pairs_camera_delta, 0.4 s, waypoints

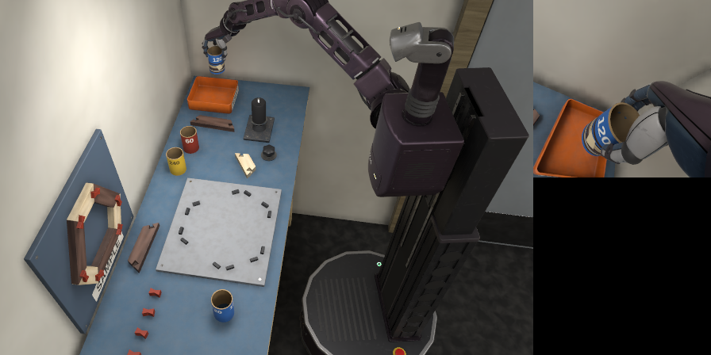R -168 -406 1590, 0 64 77, -89 -35 30, 45, tips 13 11 104, 20 69 106, 5 69 105, -9 36 47, -18 35 43. Base. Camera 1165, 0 -64 -77

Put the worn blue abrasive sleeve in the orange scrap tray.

position x=+0 y=+29 z=+33 rotation rx=+0.0 ry=-0.2 rz=-0.3 grip=-14 thumb thumb_x=+1 thumb_y=+23 thumb_z=-4 index index_x=-1 index_y=-12 index_z=-1 middle middle_x=-1 middle_y=-13 middle_z=-3 ring ring_x=+1 ring_y=-1 ring_z=+0 little little_x=+1 little_y=-1 little_z=+1 | base forward=+0 left=-1 turn_left=+0.0
